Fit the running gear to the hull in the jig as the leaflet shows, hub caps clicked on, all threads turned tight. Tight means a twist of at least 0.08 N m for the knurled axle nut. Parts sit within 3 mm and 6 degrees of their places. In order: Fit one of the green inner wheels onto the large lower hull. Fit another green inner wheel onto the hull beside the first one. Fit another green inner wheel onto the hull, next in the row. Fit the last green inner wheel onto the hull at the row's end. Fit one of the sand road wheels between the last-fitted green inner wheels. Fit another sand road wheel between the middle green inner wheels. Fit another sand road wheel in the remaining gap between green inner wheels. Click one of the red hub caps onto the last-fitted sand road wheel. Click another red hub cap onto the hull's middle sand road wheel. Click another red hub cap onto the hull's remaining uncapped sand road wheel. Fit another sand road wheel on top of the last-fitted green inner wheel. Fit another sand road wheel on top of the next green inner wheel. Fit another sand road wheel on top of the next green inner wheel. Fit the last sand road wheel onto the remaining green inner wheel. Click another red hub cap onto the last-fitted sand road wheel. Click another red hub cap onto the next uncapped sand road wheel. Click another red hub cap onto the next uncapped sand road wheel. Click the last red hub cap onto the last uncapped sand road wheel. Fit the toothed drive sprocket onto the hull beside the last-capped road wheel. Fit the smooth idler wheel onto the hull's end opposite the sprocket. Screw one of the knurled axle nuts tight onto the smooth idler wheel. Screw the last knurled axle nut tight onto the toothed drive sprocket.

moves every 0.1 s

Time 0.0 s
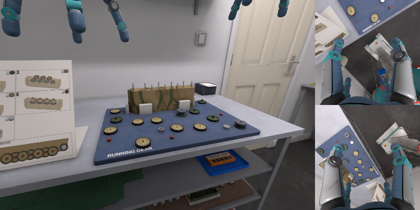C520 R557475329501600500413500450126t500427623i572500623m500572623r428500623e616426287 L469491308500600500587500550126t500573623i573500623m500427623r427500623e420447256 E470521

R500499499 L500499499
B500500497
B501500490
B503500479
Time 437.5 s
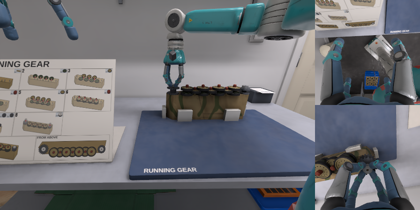C520 R518527383499600500455500589015t500486622i515500622m500515623r486500622e580479344 L451492300500600500574500567126t500573623i573500623m500427623r427500623e414448239 E457521

R501498499499551500500
R501498499499551500500r513500493
R501498499500551499500
R501498499500551499500
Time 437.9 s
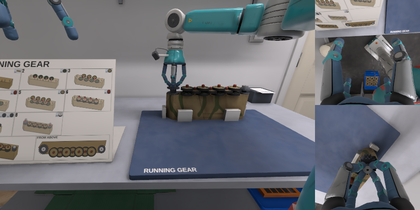C520 R518527383500600499531501595015t500486623i515500622m500515623r486500622e579479344 L451492300500600500574500567126t500573623i573500623m500427623r427500623e414448239 E457521

R501498499500551500500
R501498500499551500500
R501498500499551500500
R501498499500552500500
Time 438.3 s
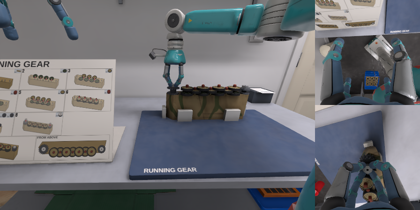C521 R516529381499600499588501548015t500486623i515500622m500514623r486500622e578481344 L451494298500600500573500568126t500573623i573500623m500427623r427500623e415450236 E457521

R501498499500552500500
R501498499499551500500
R501498499499551499500
R501498499500551499500
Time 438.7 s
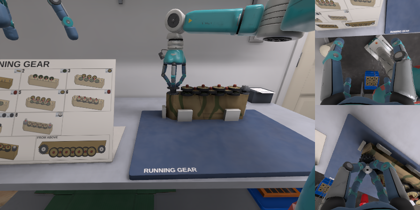C520 R518527383499600499598500481015t500486623i515500622m500514623r486500622e579479344 L451492300500600500574500567126t500573623i573500623m500427623r427500623e414448239 E457521

R501498499500551500500
R501498499500551500500
R501498499499551500500
R501498499499551500500
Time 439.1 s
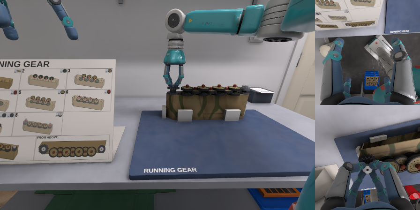C520 R518527383499600499548500413015t500486623i514500622m500514623r486500622e580480344 L451492300500600500574500567126t500573623i573500623m500427623r427500623e414448239 E457521

R501498499500551499500
R501498499500552499500
R501498499499551500500
R501498499499551500500
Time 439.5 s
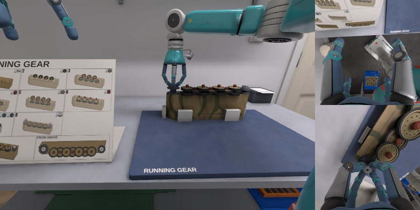C520 R518527383499600499483499401015t500486623i514500622m500514623r485500622e580480344 L451492300500600500574500567126t500573623i573500623m500427623r427500623e414448239 E457521

R501498499500552499500
R501498499500551499500
R501498499499551500500
R501498499499551500500
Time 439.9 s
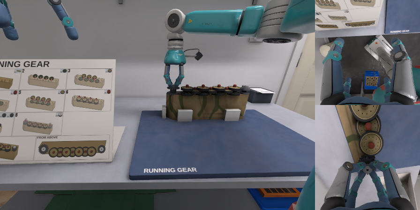C520 R518527383499600499413499450015t500486623i514500622m500515624r485500622e579480344 L451492300500600500574500567126t500573623i573500623m500427623r427500623e414448239 E457521

R501498499500551500500
R501498499500552500500
R501498499499548500500
R500498499499530500500
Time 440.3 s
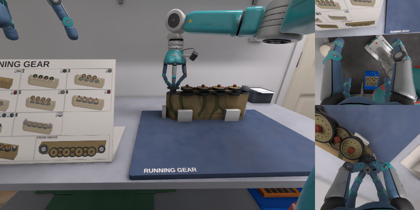C520 R518527383499600499401499514015t500486623i514500622m500515624r486500622e580481344 L451492300500600500574500567126t500573623i573500623m500427623r427500623e414448239 E457521

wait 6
R500497499
hold
hold
Rt500507496i491499495m500488494r510499495
Rt500502499i497500499m500496498r503500499
Rt500499500i501500500m500501500r499500500
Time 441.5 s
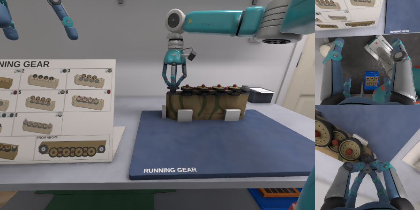C520 R518527383499600499403499523016t500485623i515500623m500515624r485500623e579481344 L451492300500600500574500567126t500573623i573500623m500427623r427500623e414448239 E457521

R501498499500497500500t500498500i502500500m500502500r498500500
R501498499501479500500t500497500i503500500m500503500r497500500
R501498499501459500500
R501499499501451500500
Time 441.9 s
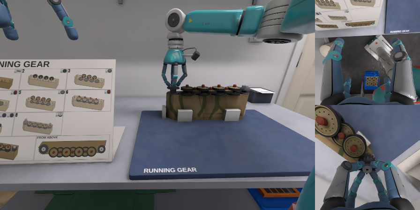C521 R516529381499600499401499489022t500482623i518500623m500518624r482500623e578482344 L451494297500600500573500568126t500573623i573500623m500427623r427500623e415450236 E457521

R501499499501450500500t500499500m500503500
R501499499500449500500i501500500m500502499r499500500
R500498500500448500500t500499500i501500500
R500498500501449501500
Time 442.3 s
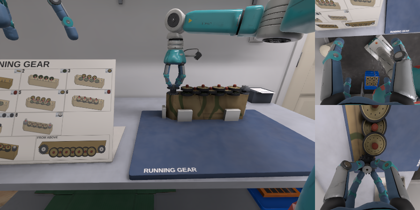C521 R516529381500600499436499423025t500481623i519500623m500520623r481500623e578482344 L451494298500600500573500568126t500573623i573500623m500427623r427500623e415450236 E457521

R501499499501449501500
R502499499501448500500i501500500
R501499499501449500500
R500498499501449500500
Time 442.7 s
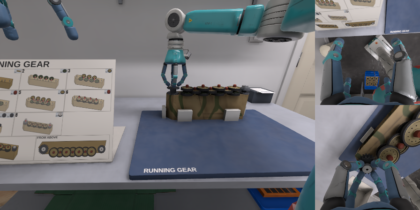C521 R516529381499600499499499400026t500481623i519500623m500520623r481500623e578482344 L451494298500600500573500568126t500573623i573500623m500427623r427500623e415450236 E457521

R500498499500449500500
R501499500500449501500
R501499500500449501500
R501498499501448501500
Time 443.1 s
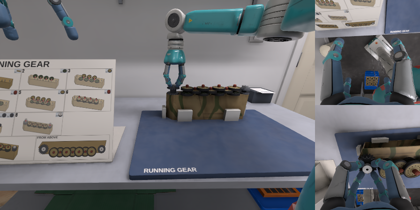C521 R516529381499600499575500434026t500481623i520500623m500520623r481500623e578481344 L451494298500600500573500568126t500573623i573500623m500427623r427500623e415450236 E457521

R500498499501448501500
R500499499501449500500
R500499499501449500500
R500499499500449501500
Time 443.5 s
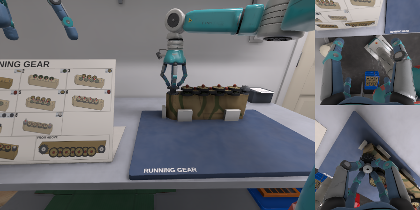C521 R516529381500600499600500506026t500481623i520500623m500520623r481500623e578481344 L451494298500600500573500568126t500573623i573500623m500427623r427500623e415450236 E457521

R501498500500449501500
R501498499501449500500
R501498499501449500500
R500499499501449501500
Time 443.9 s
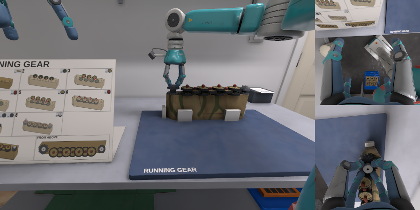C521 R516529381500600499574501567026t500481623i520500623m500520623r481500623e578481344 L451494298500600500573500568126t500573623i573500623m500427623r427500623e415450236 E457521

R500499500500449501500
R501498500500449500500
R501498499501449500500
R500499499501449501500
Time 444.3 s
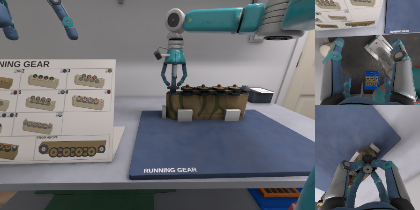C520 R518527383499600499498501600026t500481623i520500623m500520623r481500623e580479344 L451492300500600500574500567126t500573623i573500623m500427623r427500623e414448239 E457521

R500499499500448500500
R501499499500449500500
R501498499501452501500
R501498499501470501500
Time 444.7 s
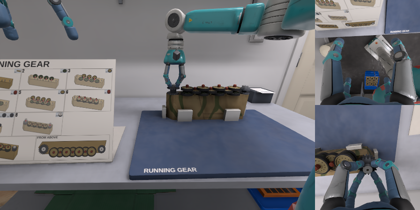C520 R518527382499600499429500571026t500481623i520500623m500520623r481500623e580478344 L451492300500600500574500567126t500573623i573500623m500427623r427500623e414448239 E457521

hold
hold
R500499500
Rt500504500i496500500m500496500r504500500
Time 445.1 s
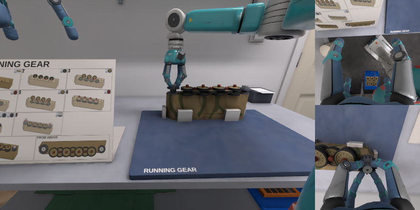C521 R516529381499600499422500563026t500481623i520500623m500520623r481500623e579480344 L451494298500600500573500568126t500573623i573500623m500427623r427500623e415450236 E457521

Rt500505500r505500500
R501497499t500505500i496500500m500495500r505500500
Rt500505500i495500500m500495500r505500500
R500498500t500499500i495500500m500499500r500500499
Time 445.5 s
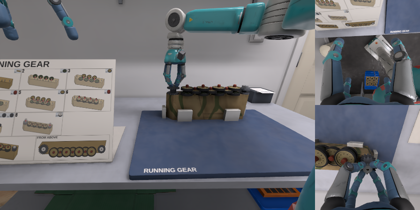C520 R518527383499600499423500564018t500485624i516500624m500517624r484500624e580478344 L451492300500600500574500567126t500573623i573500623m500427623r427500623e414448239 E457521

Rt500502499i498500499m500497498r504500498
Rt500507497i493500496m500491496r510500496
Rt500509495i490500494m500489494r513500494
Rt500508496m500490495
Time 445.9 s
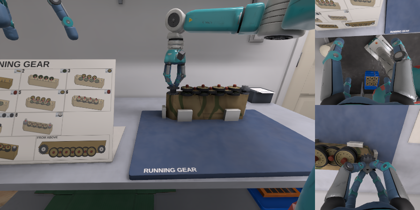C521 R516529381499600499423500563016t500486623i515500623m500515623r485500623e578480344 L451494298500600500573500568126t500573623i573500623m500427623r427500623e415450236 E457521

hold
R500499499r511500495
hold
R500499499500503500500
R500499499500521500500
R500499499499540499500
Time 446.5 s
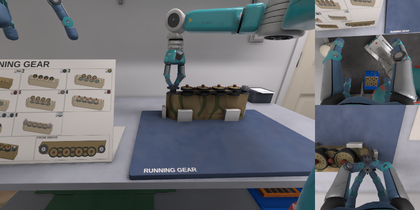C521 R516529381499600500432500573016t500486623i515500622m500515623r485500623e578480344 L451494298500600500573500568126t500573623i573500623m500427623r427500623e415450236 E457521

R501499499499549500500
R501499499500551500500
R501498499500551500500
R501499499499551500500
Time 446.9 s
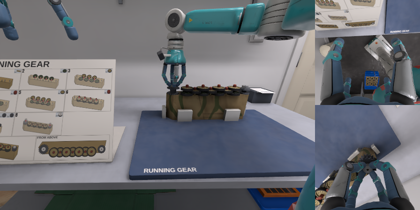C521 R516529381499600500500500600016t500486623i515500623m500515623r486500623e578481344 L451494298500600500573500568126t500573623i573500623m500427623r427500623e415450236 E457521

R501499499499552500500
R501498499499551499500
R501499500499551499500
R501499500500551500500t500509496i489499495m500489495r512499494
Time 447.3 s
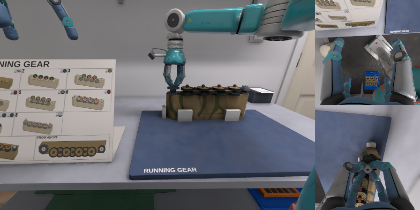C520 R518527383500600499571501570016t500486623i515500623m500515623r486500623e579479345 L451492300500600500574500567126t500573623i573500623m500427623r427500623e414448239 E457521

R501498499500552500500t500508496i490499495m500491496r510499495
R501498499500551500500i490499496r510499495
R501499499499551500500i490499495m500490496r511499494
R501498499499551500500i490499495m500491496r511499495
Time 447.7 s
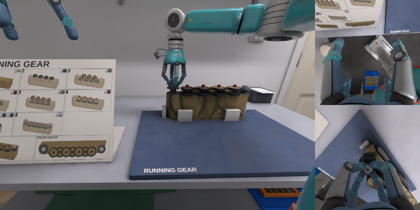C520 R518527383499600499600501500016t500486623i515500623m500515623r486500623e580479344 L451492300500600500574500567126t500573623i573500623m500427623r427500623e414448239 E457521

R501498499500552499500
R501499499500551499500
R501499499499551500500t500509495i488499494m500489494r513499493
R501498499499551500500t500508496i491499496m500491496r511499495
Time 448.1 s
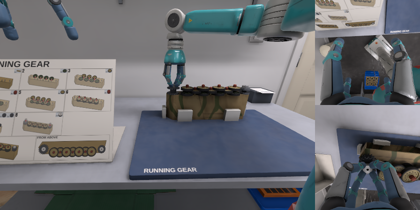C520 R518527383499600499572500430016t500486623i515500622m500515623r486500623e580480344 L451492300500600500574500567126t500573623i573500623m500427623r427500623e414448239 E457521

R501498499500551499500t500509496i489499495m500490495r512499494
R501498499500552499500t500508496i490499495m500491496r511499494
R501498499500552500500t500509496i489499495m500490496r512499494
R501498499499551500500t500508496i491499496m500491496r511499495
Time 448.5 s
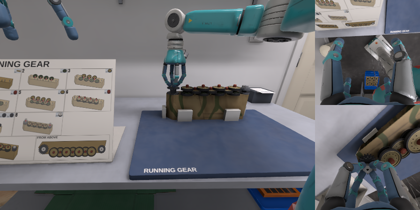C520 R518527383499600499502500400016t500486623i515500622m500515623r486500623e579480344 L451492300500600500574500567126t500573623i573500623m500427623r427500623e414448239 E457521

R501498499499551500500i491499496r511499495
R501498499499551499500i491498496r511498495
R501498499500551499500i491498496r511498495
R500498499500551500500i491498496r511498495
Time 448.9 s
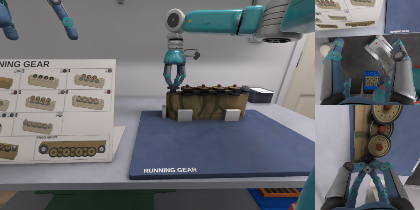C520 R518527383500600499432499427016t500486623i515500623m500515623r485500623e579480344 L451492300500600500574500567126t500573623i573500623m500427623r427500623e414448239 E457521

R500498499500552500500i491498496r511498495
R500498499499551500500i490498496r511498495
R500498499499551500500i490498496r511498495
R500498499500548500500i490498495r511498494
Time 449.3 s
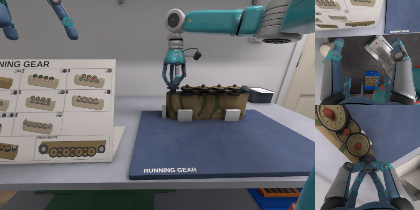C520 R518527383499600499401499486016t500486623i515500623m500515623r486500623e579481344 L451492300500600500574500567126t500573623i573500623m500427623r427500623e414448239 E457521

R500498499500530500500i490498495r511498494
Ri490498495r511498494
Ri491498495r511498495
R500498499500500500500i491498495r511498495
Ri491498495r511498495
Rt500506497i493499497m500493497r508499496
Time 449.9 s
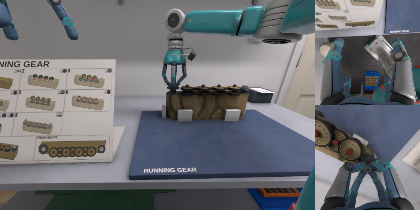C520 R518527383499600499403499522017t500485623i515500623m500516623r485500623e579481344 L451492300500600500574500567126t500573623i573500623m500427623r427500623e414448239 E457521

Rt500502499i498500499m500498499r503500499
Rt500499500i501500500m500501500r499500500
Rt500498500i502500500m500502500r498500500
Rt500497500i503500500m500503500r497500500
R501498499i503500500m500503500
Rt500498500i502500500m500502500r498500500
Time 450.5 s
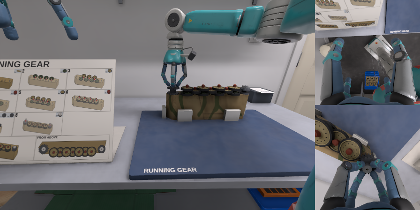C521 R516529381499600499402499521023t500482623i518500623m500519623r482500623e578483344 L451494298500600500573500568126t500573623i573500623m500427623r427500623e415450236 E457521

Rr498500500
Rt500499500i501500500
Rt500499500
R501500499500497500500
R500500499500482500500
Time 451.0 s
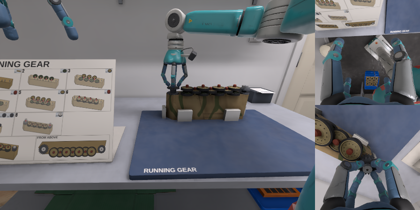C521 R516529381499600499402499519025t500481623i519500623m500519623r480500623e578483344 L451494298500600500573500568126t500573623i573500623m500427623r427500623e415450236 E457521

R500499500500465500500
R500498500501457500500
R501498499501456501500
R501498499501456501500
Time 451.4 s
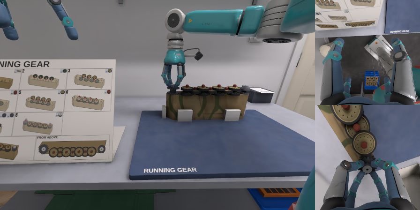C521 R516529381499600499408499461025t500480623i519500623m500519623r480500624e578482344 L451494298500600500573500568126t500573623i573500623m500427623r427500623e415450236 E457521

R501499499500456500500
R501499499500456500500
R500499499501458500500
R501498500501474500500
